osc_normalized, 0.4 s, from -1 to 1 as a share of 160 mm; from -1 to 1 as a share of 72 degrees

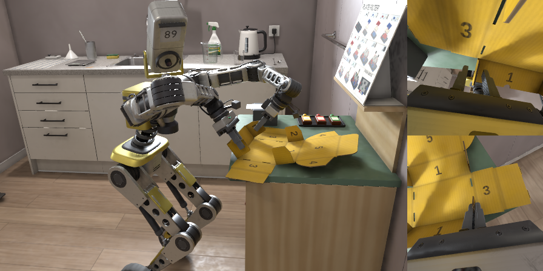R 396 -98 859, 59 0 -81, 1 -100 0, 2. L 399 116 857, -59 0 -81, 1 -100 0, 32. Base. Camera 757 -1172 1348, -40 84 -37, 91 41 -4

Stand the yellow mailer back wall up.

[0.032, 0.002, -0.009, -0.004, 0.065, -0.001, 1.00, 0.112, 0.003, 0.000, 0.001, -0.032, -0.003, 0.35, 0.000, 0.000, 0.000]
